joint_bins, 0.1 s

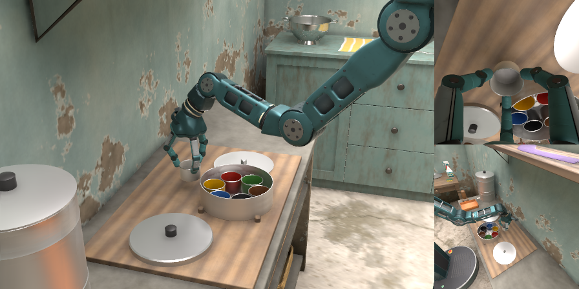R joints 1 34 74 18 -71 152, 622 21 92, 0 0 -100, -90 -44 0, 53, tips 0 -35 152, 30 17 152, -31 18 152. Torso joints 670. Base. Camera -213 1035 758, 53 -73 -42, -81 -59 -1

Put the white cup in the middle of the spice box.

129 128 141 131 114 125 66 128 128 128 128 128 128 128 128 128 128 128 128 128
